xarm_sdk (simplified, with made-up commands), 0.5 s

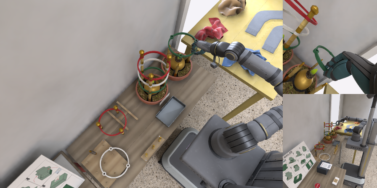R 445 -258 272, 31 -1 -95, 95 -4 31, 3, tips 13 31 104, 20 47 106, 5 48 105. Base. Camera 255 350 1106, 27 -28 -92, -75 -66 -2
arm.set_servo_cartesian([445.2, -258.1, 271.9, 162.1, -0.1, 87.4])
arm.set_gripper_position(33)
arm.move_thumb(13.0, 31.3, 104.4)
arm.move_index(20.0, 46.6, 106.0)
arm.move_middle(5.4, 47.6, 104.9)
base.move(0.0, 0.0, 0.0)

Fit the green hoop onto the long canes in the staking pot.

arm.set_servo_cartesian([445.5, -260.6, 216.9, 162.1, -0.2, 87.0])
arm.set_gripper_position(0)
arm.move_thumb(14.7, 43.0, 100.5)
arm.move_index(18.5, 39.5, 103.6)
arm.move_middle(4.9, 42.1, 102.3)
base.move(0.2, 0.2, 0.0)
